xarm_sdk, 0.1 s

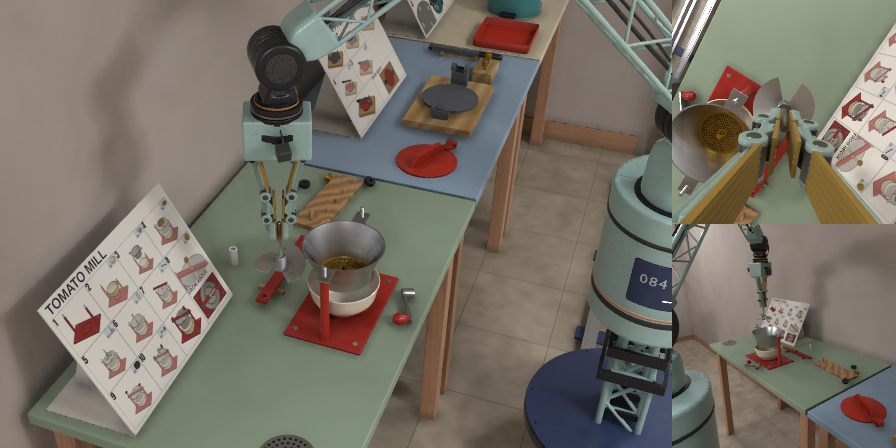R 558 -698 298, 1 -2 -100, 42 -91 2, 8. Base. Camera 1757 -106 1270, -75 -30 -59, -37 93 0
arm.set_servo_cartesian([558.3, -698.1, 298.2, 178.8, -0.3, 25.0])
arm.set_gripper_position(41)
base.move(0.0, 0.0, 0.0)

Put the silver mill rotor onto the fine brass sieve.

arm.set_servo_cartesian([527.3, -682.5, 313.2, 179.8, 0.2, 16.5])
arm.set_gripper_position(1)
